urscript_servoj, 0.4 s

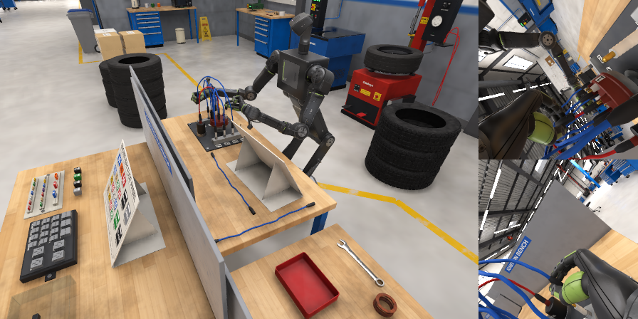R joints 27 19 18 67 96 -61 8, 617 -292 1007, 28 96 4, 96 -28 3, 10, tips 16 34 124, 24 58 125, 7 59 125, -10 43 56, -22 42 51. L joints 28 12 -24 96 96 -58 -147, 510 -54 1044, 70 -71 -2, 71 70 -1, 10, tips 15 -34 124, 24 -59 126, 6 -58 125, -10 -43 56, -22 -42 51. Torso joints 458. Base. Camera 1110 1296 1708, -36 -72 -59, -89 45 0
servoj([0.4773, 0.3268, 0.3199, 1.1611, 1.6740, -1.0581, 0.1344]) # right
rq_move(229) # right
set_thumb([0.016, 0.034, 0.124]) # right
set_index([0.024, 0.058, 0.125]) # right
set_middle([0.007, 0.059, 0.125]) # right
set_ring([-0.010, 0.043, 0.056]) # right
set_little([-0.022, 0.042, 0.051]) # right
servoj([0.4903, 0.2163, -0.4242, 1.6819, 1.6717, -1.0207, -2.5659]) # left
rq_move(230) # left
set_thumb([0.015, -0.034, 0.124]) # left
set_index([0.024, -0.059, 0.126]) # left
set_middle([0.006, -0.058, 0.125]) # left
set_ring([-0.010, -0.043, 0.056]) # left
set_little([-0.022, -0.042, 0.051]) # left
set_torso([0.458])
set_base([0.000, 0.000, 0.0000])

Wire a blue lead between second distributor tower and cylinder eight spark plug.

servoj([0.4776, 0.2764, 0.2852, 1.1908, 1.6352, -1.0065, 0.1483]) # right
rq_move(255) # right
set_thumb([0.019, 0.053, 0.117]) # right
set_index([0.022, 0.048, 0.121]) # right
set_middle([0.006, 0.050, 0.122]) # right
set_little([-0.021, 0.041, 0.052]) # right
servoj([0.5243, 0.2197, -0.4980, 1.5822, 1.7356, -0.9632, -2.6598]) # left
rq_move(255) # left
set_thumb([0.018, -0.054, 0.117]) # left
set_index([0.022, -0.048, 0.122]) # left
set_middle([0.006, -0.051, 0.122]) # left
set_ring([-0.011, -0.044, 0.055]) # left
set_base([0.000, 0.000, -0.0001])
